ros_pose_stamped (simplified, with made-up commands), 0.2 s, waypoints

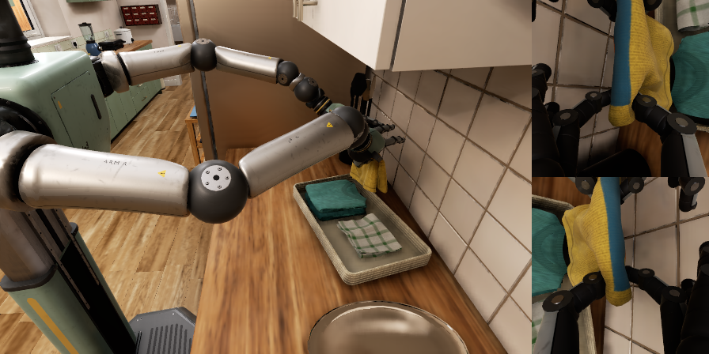R 851 1 1118, 61 51 -60, 70 1 72, 5, tips 0 -15 144, 23 86 142, 0 8 145, -23 78 145. L 850 96 1112, 62 -48 -62, -71 -1 -70, 5, tips 0 13 144, 23 -78 145, 0 -9 145, -23 -78 145. Base. Camera 441 -658 1524, 12 83 -55, 98 -17 -4
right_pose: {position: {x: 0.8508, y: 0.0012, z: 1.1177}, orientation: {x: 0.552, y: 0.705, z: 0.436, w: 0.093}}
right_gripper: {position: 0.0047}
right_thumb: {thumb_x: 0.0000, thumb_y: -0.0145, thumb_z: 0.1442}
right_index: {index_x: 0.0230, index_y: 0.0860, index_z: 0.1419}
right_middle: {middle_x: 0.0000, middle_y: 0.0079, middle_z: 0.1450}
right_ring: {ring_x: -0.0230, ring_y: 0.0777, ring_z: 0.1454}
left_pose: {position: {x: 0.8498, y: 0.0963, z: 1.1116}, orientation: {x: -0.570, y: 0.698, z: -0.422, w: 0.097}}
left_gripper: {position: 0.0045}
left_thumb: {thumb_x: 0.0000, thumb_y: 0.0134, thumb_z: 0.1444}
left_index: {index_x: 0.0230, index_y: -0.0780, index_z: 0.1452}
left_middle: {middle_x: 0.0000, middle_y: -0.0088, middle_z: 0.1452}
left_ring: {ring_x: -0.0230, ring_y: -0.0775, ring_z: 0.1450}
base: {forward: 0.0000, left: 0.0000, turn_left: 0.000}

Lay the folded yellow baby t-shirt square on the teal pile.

right_pose: {position: {x: 0.8499, y: -0.0004, z: 1.1177}, orientation: {x: 0.544, y: 0.706, z: 0.446, w: 0.079}}
right_gripper: {position: 0.0000}
right_thumb: {thumb_x: 0.0000, thumb_y: -0.0072, thumb_z: 0.1414}
right_index: {index_x: 0.0230, index_y: 0.0866, index_z: 0.1416}
right_middle: {middle_x: 0.0000, middle_y: -0.0010, middle_z: 0.1415}
right_ring: {ring_x: -0.0230, ring_y: 0.0776, ring_z: 0.1455}
left_pose: {position: {x: 0.8499, y: 0.0948, z: 1.1115}, orientation: {x: -0.562, y: 0.701, z: -0.431, w: 0.087}}
left_gripper: {position: 0.0000}
left_thumb: {thumb_x: 0.0000, thumb_y: 0.0056, thumb_z: 0.1414}
left_index: {index_x: 0.0230, index_y: -0.0782, index_z: 0.1451}
left_middle: {middle_x: 0.0000, middle_y: 0.0004, middle_z: 0.1410}
left_ring: {ring_x: -0.0230, ring_y: -0.0774, ring_z: 0.1450}
